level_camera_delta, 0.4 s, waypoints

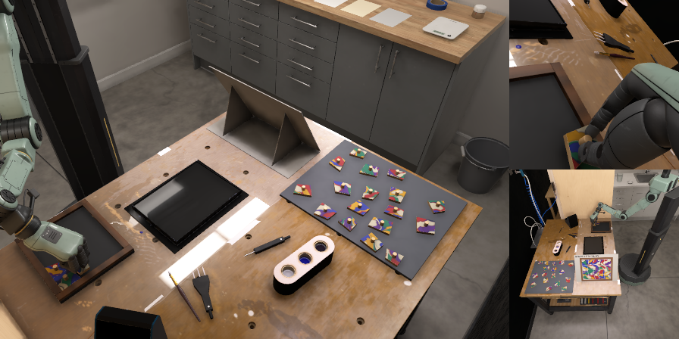R -487 971 640, 0 100 0, 98 0 -20, 0, tips 20 42 149, 21 69 151, 8 53 87, -13 48 77. Base. Camera 1027, 0 69 72, 100 0 0

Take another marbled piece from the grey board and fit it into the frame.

R501510498500500498499t500503499i500498499m500500500r500500500 B500500500
